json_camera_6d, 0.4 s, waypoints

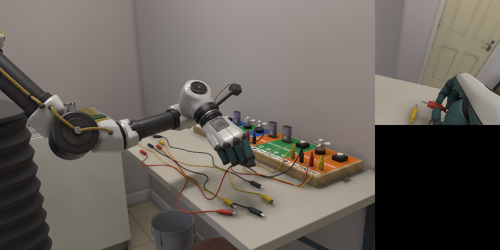R 141 100 772, 43 89 12, 23 2 -97, 1, tips 18 35 106, 18 57 108, 6 44 65, -10 42 58, -22 41 53. Base. Camera 1261, -5 -96 -28
{"arm": {"position": [0.141, 0.100, 0.772], "rotation": [0.872, -0.451, 0.191, 0.225, 0.024, -0.974], "gripper": 0.001, "thumb": [0.018, 0.035, 0.106], "index": [0.018, 0.057, 0.108], "middle": [0.006, 0.044, 0.065], "ring": [-0.010, 0.042, 0.058], "little": [-0.022, 0.041, 0.053]}, "base": [0.000, 0.000, 0.000]}

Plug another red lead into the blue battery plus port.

{"arm": {"position": [0.143, 0.099, 0.779], "rotation": [0.873, -0.447, 0.194, 0.224, 0.016, -0.974], "gripper": 0.000, "thumb": [0.018, 0.039, 0.105], "index": [0.019, 0.054, 0.106], "middle": [0.006, 0.044, 0.065], "ring": [-0.011, 0.043, 0.058], "little": [-0.021, 0.040, 0.053]}, "base": [0.058, 0.061, 0.204]}
